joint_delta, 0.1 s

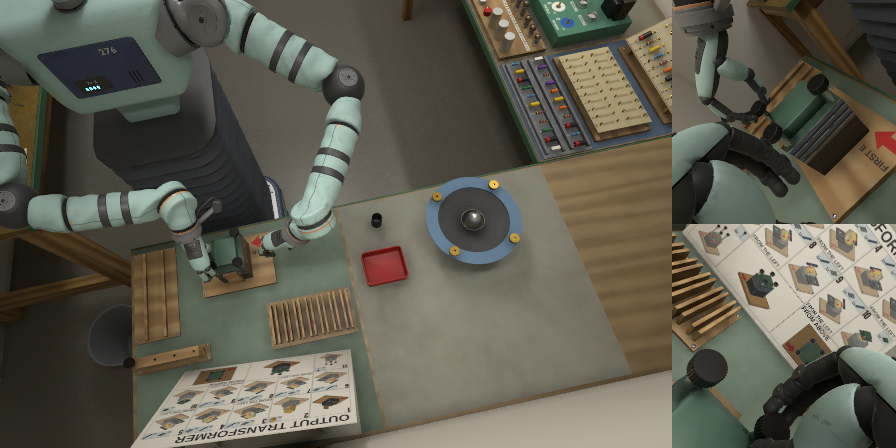R joints 76 10 -89 85 67 -95 128, 431 91 142, -4 -2 -100, 100 0 -4, 17, tips 13 23 104, 20 53 105, 5 54 105. L joints 38 62 -46 90 128 -78 -47, 432 265 161, 0 0 -100, -1 100 0, 30, tips 13 -18 104, 20 -60 105, 5 -61 105. Torso joints 382. Base. Camera 780 392 1097, -38 1 -93, 20 98 -7

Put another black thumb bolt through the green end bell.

R498498498497497502499485t501514496i499494498m500492497 L500500500500500500500501t500500500i500500500m500500500 B500500500
